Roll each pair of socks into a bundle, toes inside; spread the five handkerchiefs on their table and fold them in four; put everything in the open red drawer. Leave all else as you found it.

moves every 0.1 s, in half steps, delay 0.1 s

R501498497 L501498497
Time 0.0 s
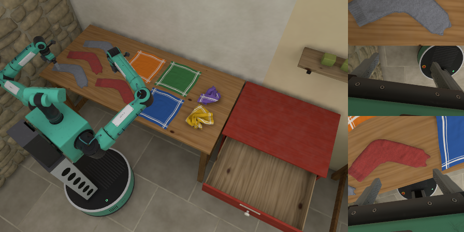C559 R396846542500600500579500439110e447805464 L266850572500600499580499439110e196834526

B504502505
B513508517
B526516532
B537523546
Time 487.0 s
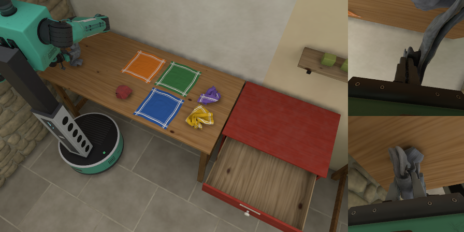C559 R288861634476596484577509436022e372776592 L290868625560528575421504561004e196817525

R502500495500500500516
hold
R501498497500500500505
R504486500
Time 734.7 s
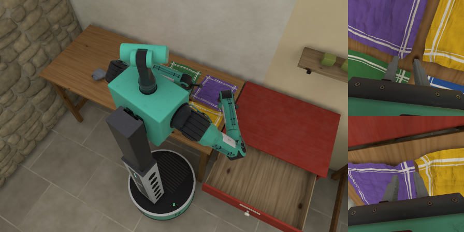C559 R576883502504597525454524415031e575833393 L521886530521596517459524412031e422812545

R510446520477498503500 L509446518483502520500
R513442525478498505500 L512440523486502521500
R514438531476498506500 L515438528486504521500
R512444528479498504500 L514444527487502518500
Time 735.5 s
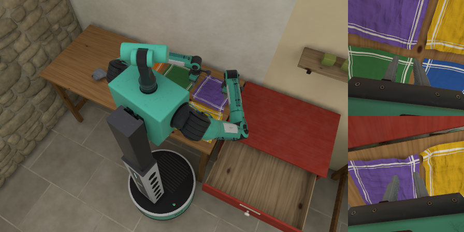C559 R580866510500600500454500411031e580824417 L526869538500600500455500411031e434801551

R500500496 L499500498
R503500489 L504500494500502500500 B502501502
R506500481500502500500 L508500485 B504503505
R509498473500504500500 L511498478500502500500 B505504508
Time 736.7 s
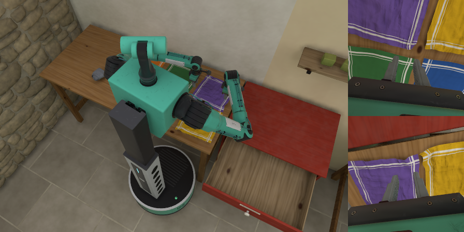C559 R580866510500600501454500411031e586825417 L526869538500600500455500411031e435805556

R516498444499506498500 L523498457499508498500e533500490 B511509515
R515498450497506499500 L520498460 B510508514
R514498457500504500500 L516498465500504500500 B509507513
R510498463500504500500 L514500470500504500500 B507505511
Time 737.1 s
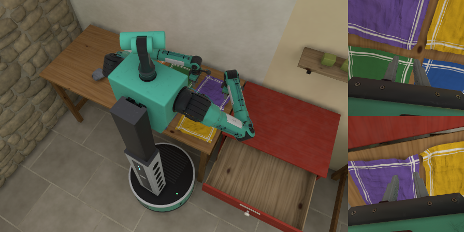C559 R580866510500600500454500411031e589824417 L526869538500600500455500411031e435805559

R508498471 L511498478500504500500 B505504508
R506498481500502500500 L506498486 B504503505
R501498488 L503498492
L498498496
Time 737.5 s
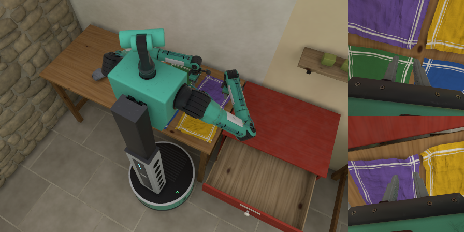C559 R580866510500600500455500411031e590823418 L526869538500600500455500411031e435806560

hold
hold
hold
hold
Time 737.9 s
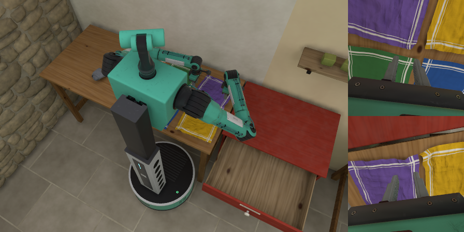C559 R580866510500600500454500411031e590823417 L526869538500600500455500411031e435806560

hold
R497496499 L497496499
Re503508505 Le502506504
Re504516507 Le503512505
Re505520509 Le503516505
Re506522508 Le504516507
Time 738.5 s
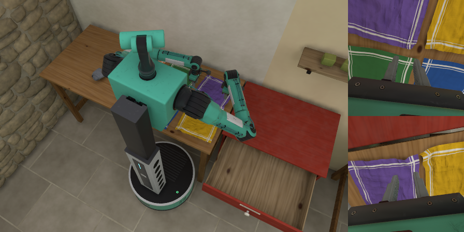C559 R580866510500600500454500411031e591825418 L526869538500600500455499411031e435808560

R497496499e507526510 Le504520507
Re508528512 Le504522507
Re506530512 Le504524507
Re506532512 Le505524509
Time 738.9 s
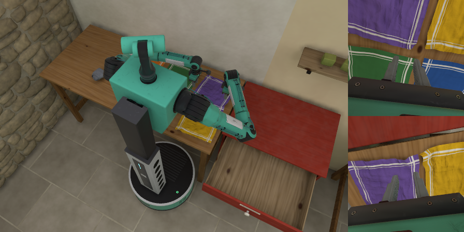C559 R580866510500600500454500411031e592830419 L526868538500600500455500411031e436812562

Re507532514 L497496499e505524509
Re507532514 L495498498e505524509
Re508532516 Le505524509
R497498499e507530514 Le506522508
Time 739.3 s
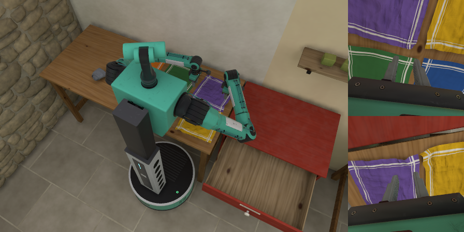C559 R580866510500600500454500411031e594837421 L526868538500600499455499411031e436817564

Re506526515 Le505522506
R497498499e505522513 L497500499e505518504
R497500499e504518512 Le505514504
Re503514510 Le504510503
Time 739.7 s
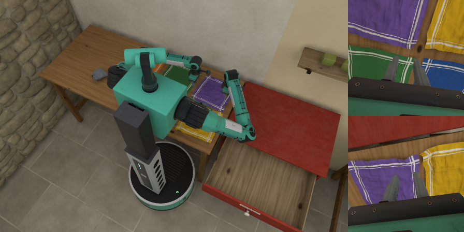C559 R580866510500600500454500411031e595843423 L526869538500600499455499411031e437822565

hold
hold
hold
hold
